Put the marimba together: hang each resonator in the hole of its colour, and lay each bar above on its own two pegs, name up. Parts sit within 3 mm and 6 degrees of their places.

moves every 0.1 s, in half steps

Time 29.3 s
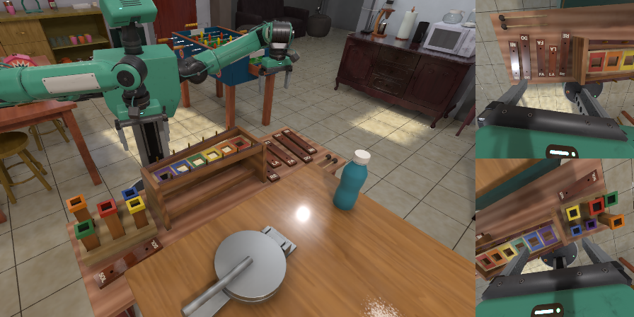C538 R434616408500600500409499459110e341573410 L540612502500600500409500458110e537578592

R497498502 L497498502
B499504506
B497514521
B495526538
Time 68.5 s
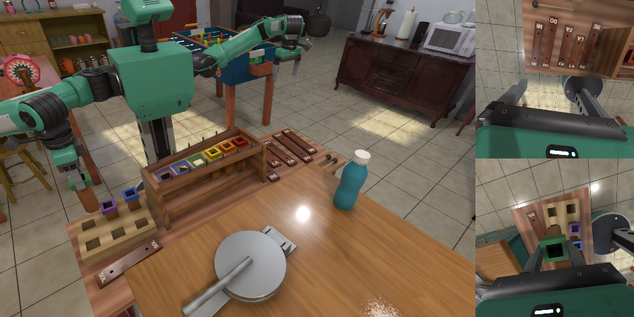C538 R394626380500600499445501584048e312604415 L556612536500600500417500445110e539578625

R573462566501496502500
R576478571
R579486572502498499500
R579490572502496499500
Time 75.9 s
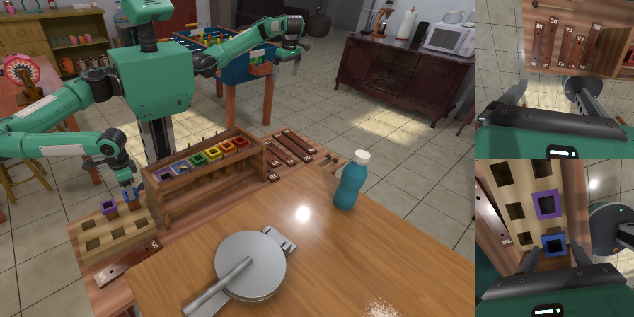C538 R405672411500600500446500584063e312621415 L557612536500600500417500445110e539578625

R498530501500502500500
R498516501500502500477
R499504503
hold
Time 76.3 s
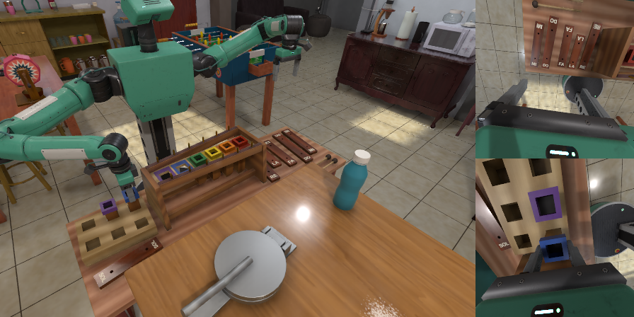C538 R405676411500600500447500585048e313623415 L556612536500600500417500445110e539578625

R498500501
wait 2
R498496501
R498482501
R498460501
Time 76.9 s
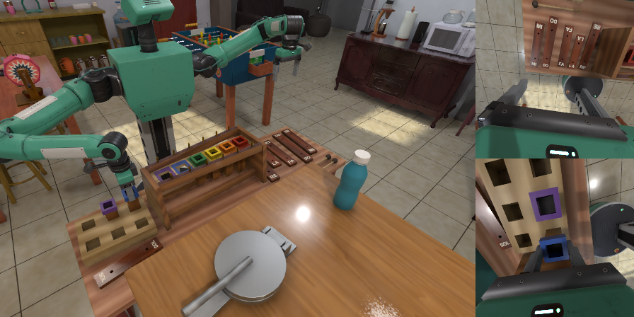C538 R405674411500600500447500585048e313623415 L557612536500600500417500445110e539578625

R498432501
R498410501
R498396501
R498392501
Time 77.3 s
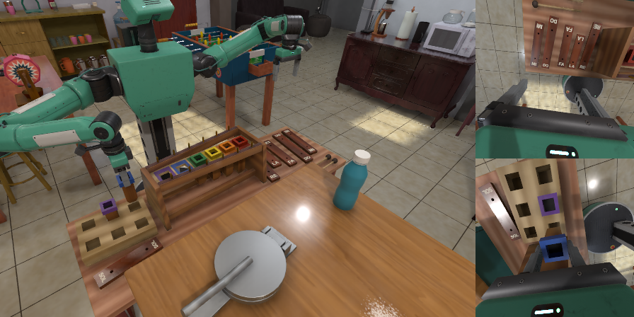C538 R405657411500600500447500585048e313617414 L556612536500600500417500445110e539578625

R502390503
R508392507
R523396512500498500500
R539404519500496500500
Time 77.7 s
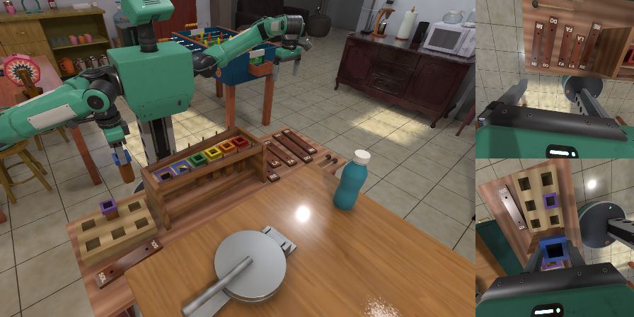C538 R409632413500600500446500584048e320609411 L556612536500600500417500445110e539578625

R558420529500494500500
R572436532500494500500
R573456534499494498500
R566474531499496498500
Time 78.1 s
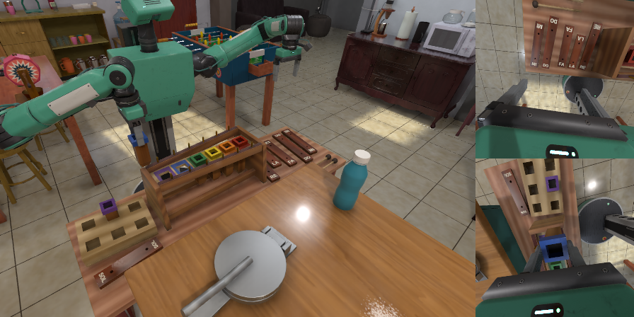C538 R424620420500600500442500582048e338602406 L557612536500600500417500445110e539578625

R554488526500496500500
R548494523
R560498528499496498500
R576506535499496498500
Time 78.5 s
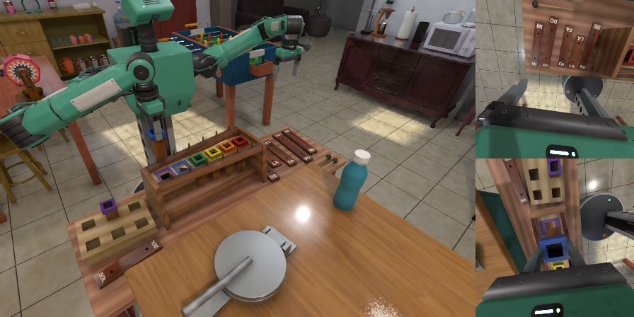C538 R437619425500600499440500580048e352600405 L556612536500600500417500445110e539578625

R580522539500496500500
R570536533500496500500
R544544521
R519540510
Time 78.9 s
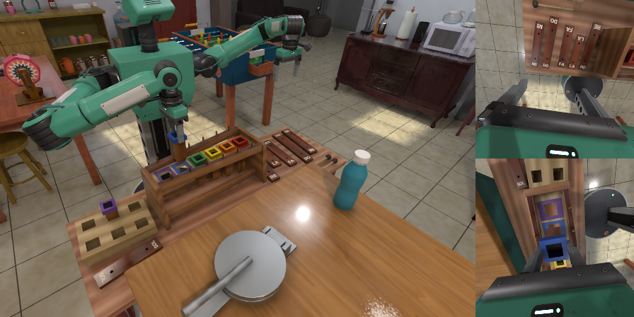C538 R451627431499600499438500579048e367602406 L557612536500600500417500445110e539578625

R502528503501500497500
R497512502
R498504501
R498500501
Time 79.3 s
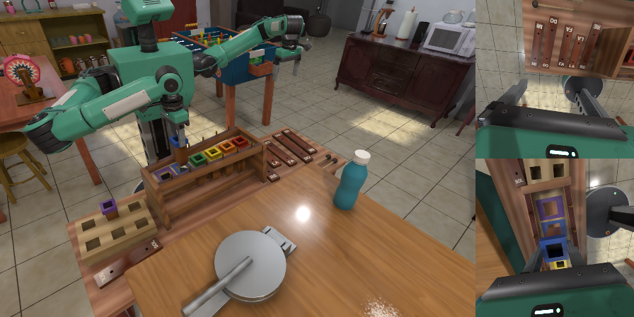C538 R451630431500600499438501579048e367605406 L557612536500600500417500445110e539578625

hold
hold
R496500500
R497512499
R499526498
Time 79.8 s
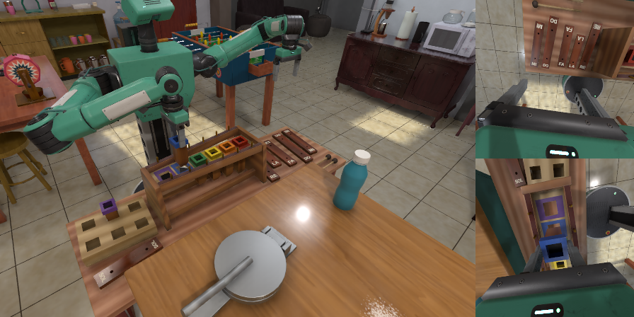C538 R451631431500600499438501579048e367605405 L557612536500600500417500445110e539578625

R499536498500502500500
R497542499
R498552501
R498560501
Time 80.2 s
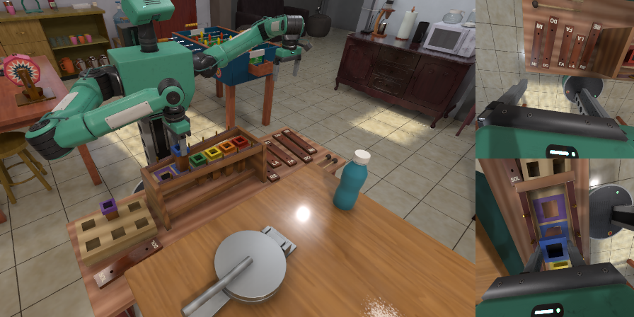C538 R451639431500600500439500579048e366611405 L557612536500600500417500445110e539578625

R498568501
R498570501
R498558501
R497538502500500500500
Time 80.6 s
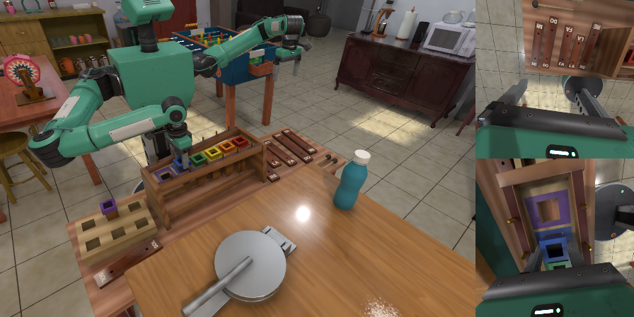C538 R452655431500600499439500579048e364618405 L557612536500600500417500445110e539578625

R497522502
R498510501
R497502499
hold
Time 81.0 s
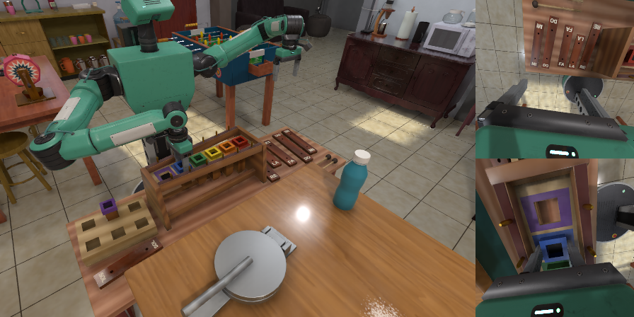C538 R451658431500600500439500579048e364620406 L557612536500600500417500445110e539578625

hold
R498500501500500500510
R498500501500500500507
hold
hold
